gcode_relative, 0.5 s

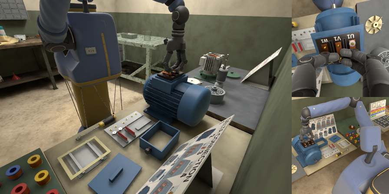R 685 180 261, -1 -1 -100, 11 99 -1, 3, tips 0 -15 159, 15 8 159, -15 14 160. Camera 1155 -418 534, -65 57 -51, 65 76 2

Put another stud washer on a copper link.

G91 G1 X0.0 Y0.0 Z0.0 A0.0 B0.0 C0.0 S9.5
M100 (thumb) 0.0 -5.7 1.1
M100 (index) 0.0 4.3 0.1
M100 (middle) 0.0 7.6 1.8
